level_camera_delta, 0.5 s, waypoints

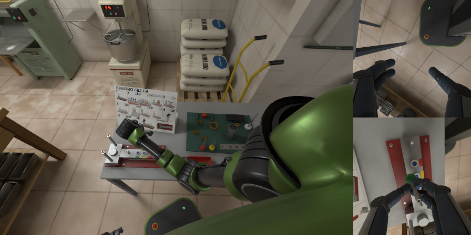R -199 788 371, 6 99 -16, -9 -15 -98, 0, tips 0 -10 145, 12 10 147, -12 2 144. L -241 839 -79, -11 96 25, 38 27 -88, 70, tips 0 44 145, 12 -43 147, -12 -43 147. Base. Head -28 54. Camera 1736, 0 81 58, 100 0 0

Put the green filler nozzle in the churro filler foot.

R456515481502493504500t500507497i500488495m500500501 L500500500500500500501t500500500i500500500m500500500 B500500500
